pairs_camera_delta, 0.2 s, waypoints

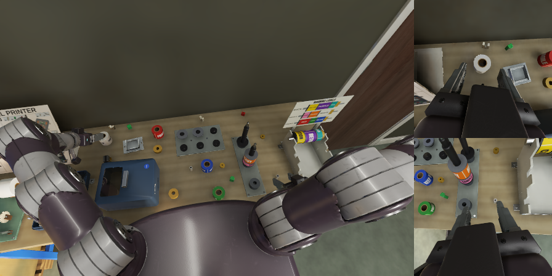R 307 168 804, -22 -13 97, 94 -28 18, 59. L -533 -12 931, 7 -15 99, 99 9 -5, 71. Base. Camera 902, 0 -53 -85

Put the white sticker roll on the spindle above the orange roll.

R: position x=+0 y=+0 z=+0 | L: position x=+1 y=+1 z=+20 | base forward=+0 left=+0 turn_left=+0.0
